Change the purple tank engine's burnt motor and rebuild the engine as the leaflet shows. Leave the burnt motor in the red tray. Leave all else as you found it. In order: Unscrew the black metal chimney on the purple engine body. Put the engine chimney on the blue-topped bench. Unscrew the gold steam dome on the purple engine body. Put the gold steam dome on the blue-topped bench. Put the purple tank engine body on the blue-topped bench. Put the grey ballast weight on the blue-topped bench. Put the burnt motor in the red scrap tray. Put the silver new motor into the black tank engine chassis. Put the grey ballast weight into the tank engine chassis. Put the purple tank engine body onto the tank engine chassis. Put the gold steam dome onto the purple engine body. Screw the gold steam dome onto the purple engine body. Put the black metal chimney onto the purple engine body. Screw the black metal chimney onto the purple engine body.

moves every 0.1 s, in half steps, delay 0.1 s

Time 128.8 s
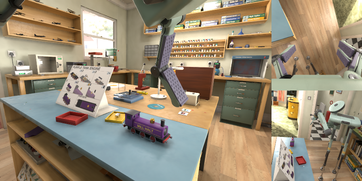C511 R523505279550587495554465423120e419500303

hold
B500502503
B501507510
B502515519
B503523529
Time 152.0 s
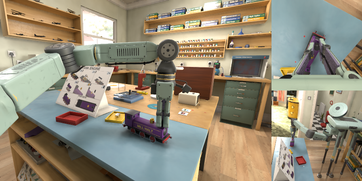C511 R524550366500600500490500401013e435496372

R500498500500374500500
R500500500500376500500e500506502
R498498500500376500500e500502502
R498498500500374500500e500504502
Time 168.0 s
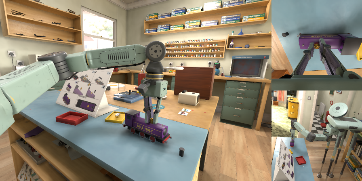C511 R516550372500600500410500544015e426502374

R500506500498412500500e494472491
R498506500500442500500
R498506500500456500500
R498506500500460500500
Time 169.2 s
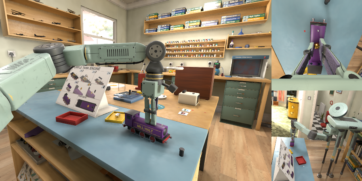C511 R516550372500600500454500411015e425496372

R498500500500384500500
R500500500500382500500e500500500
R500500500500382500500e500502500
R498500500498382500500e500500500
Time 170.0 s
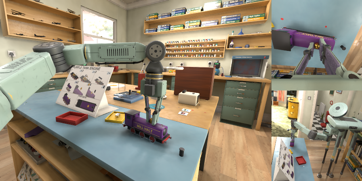C511 R515550372500600500596500472015e425495372

R500500500500384500500e500506502
R500500500500384500500e500500500
R500500500500386500500
R500500500500392500500e499488496
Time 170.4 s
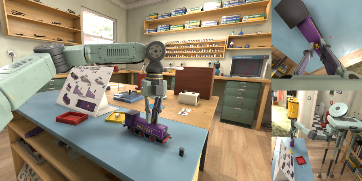C511 R515550372500600500590500543015e425496372

R500500500500428500500
R500500500500470500500
hold
hold
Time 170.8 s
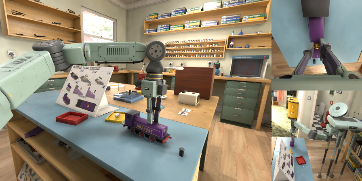C511 R515550372500600500565500576015e425494372

R500500500500500500510
hold
hold
hold
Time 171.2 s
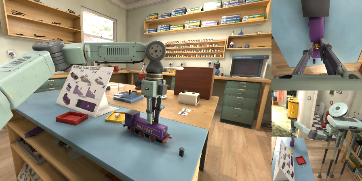C511 R515550372500600500565500576022e425494372

R500500500500510500500
R500500500500550500500
R500500500500596500500e502534513
R500500502500620500500
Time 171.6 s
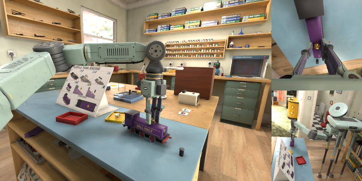C511 R515550372500600500580500559025e425495372

R500500500500624500500
R500500500500626500500
R500500500500626500500
R500500502500624500500
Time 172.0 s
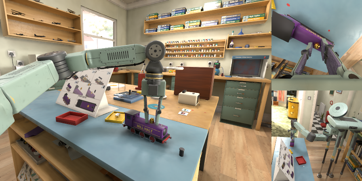C511 R515550372500600500597500476025e426502375

R500502500500626500500e500506502
R500500500500626500500
R500500500500626500500e502502500
R502500500500624498500e498494498
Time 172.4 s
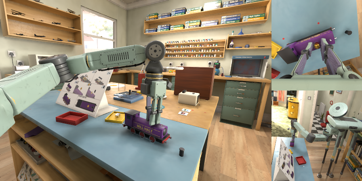C511 R515550372500600500542500409025e427505375

R502500500500626498500
R500498500500628500500e500500500
R500502500500626500500e498498500
R502500500502624500500
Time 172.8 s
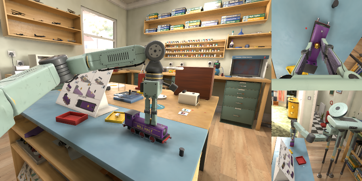C511 R515550372500600500455500411025e427506375

R500500500502626500500e500500500
R500500500500628500500e502494498
R500500500500624500500
R500500500500624500500e500498500
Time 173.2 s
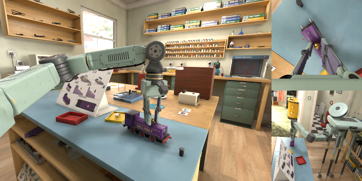C511 R516550372500600500402500479025e427505375

R500500498500626500500e498498500
R500500498500624500500
R500500500500616500487e500496498
R500500500500578500500e497482495
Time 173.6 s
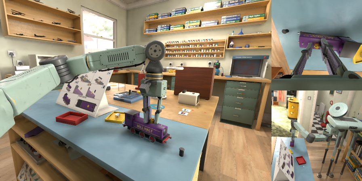C511 R516550372500600500422500562025e427506376

hold
hold
hold
R500502500
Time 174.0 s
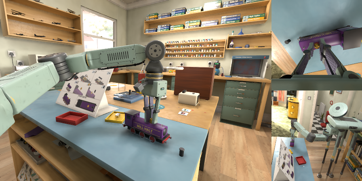C511 R516550372500600500438500579016e426504375

R500502500500492500496
R500502500500450500500
R500502500500406500500
R500502500500382500500
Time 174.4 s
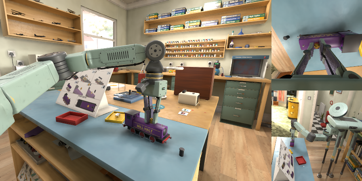C511 R516550372500600500422500562016e426503375

R500502502500376500500
R500502502500372500500
R500502502500376500500e499488496
R500502502500372500500
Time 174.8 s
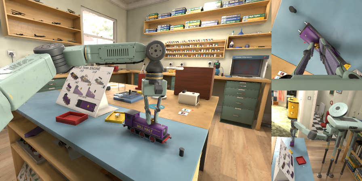C511 R516550372500600500402500479016e425496373

R500502500500376500500e500506502
R500502500500374500500
R500502502500374500500e500506502
R500502502500376500500e498504502
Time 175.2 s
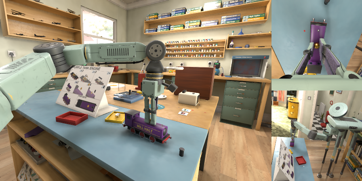C511 R515550372500600500455500411016e425496372

R500502502500376500500e498500500
R500502500500376500500e500500500
R500502500500372500500e498496498
R500502500500372500500e500506502
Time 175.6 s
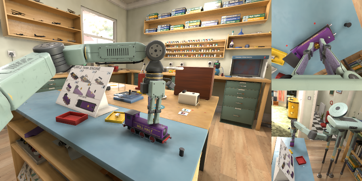C511 R515550372500600500541500409016e425496372

R500502500500376500500
R500502500500374500500e500504502
R500502500500374500500e500502502
R500502500500372500500e502504502
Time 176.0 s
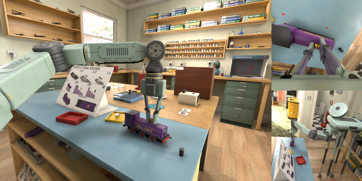C511 R515550372500600500597500474016e425495372

R500502500500374500500e502500500
R500502500500374500500e500496498
R500502500500384500500e502506502
R500502500500422500500
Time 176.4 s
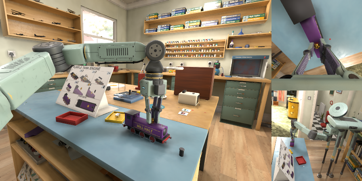C511 R515550372500600500581500558016e425495372

R500502500500468500500
hold
hold
R500502500500500502510
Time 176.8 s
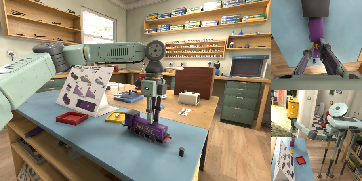C511 R515550372500600500565499576016e425496372

R500502500500500502509
R500502500500502500500
hold
R500498500500508500500
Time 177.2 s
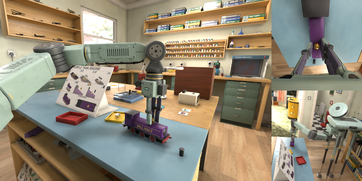C511 R515550372500600500565500576025e425496372

R500500500500550500500
R500500500500596500500e504534511
R500500500500620500500
R502500502500624500500
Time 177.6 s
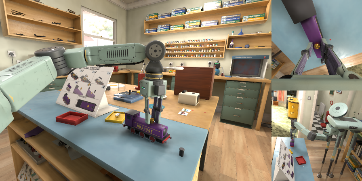C511 R515550372500600500591500541025e425499373

R500500502500626500500
R500500502500628500500
R500502500500626500500e502506502
R500500500502628500500
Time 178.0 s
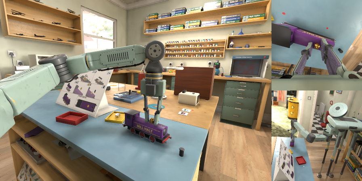C511 R515550372500600500589500455025e426505375

R500500500502626500500e500506502
R500500500500624500500e500494498
R500500500500622500500
R500500500500624500500e502502500
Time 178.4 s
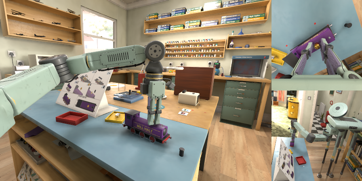C511 R515550372500600500509500400025e426506375

R502500500500624500500e500492498
R502500500500626500500
R500500500500624500500e502502500
R500502500500624500500e498498500
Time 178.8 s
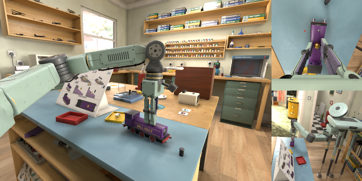C511 R516550372500600500437500423025e427505375

R500500500500626500500
R500498498502624500500e500500500
R500500498500626500500e500494498
R500500500500624500500
